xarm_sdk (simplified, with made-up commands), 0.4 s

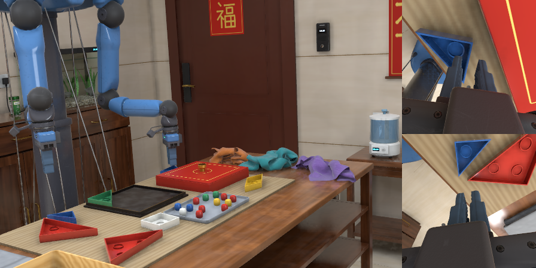R 352 -410 1010, 0 0 -100, 88 -47 0, 9. L 340 233 886, 0 0 -100, 79 -61 0, 22. Base. Camera 1698 -1468 1386, -57 80 -18, 82 57 -6
right.set_servo_cartesian([352.4, -409.7, 1010.3, 180.0, -0.3, 62.1])
right.set_gripper_position(81)
left.set_servo_cartesian([339.7, 232.7, 886.2, -180.0, 0.2, 52.2])
left.set_gripper_position(195)
base.move(0.0, 0.0, 0.0)

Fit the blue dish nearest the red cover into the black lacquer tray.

right.set_servo_cartesian([352.3, -409.4, 1010.5, 180.0, -0.3, 62.1])
right.set_gripper_position(86)
left.set_servo_cartesian([339.7, 232.8, 857.5, -179.7, -0.5, 52.2])
base.move(0.1, 0.0, 0.0)
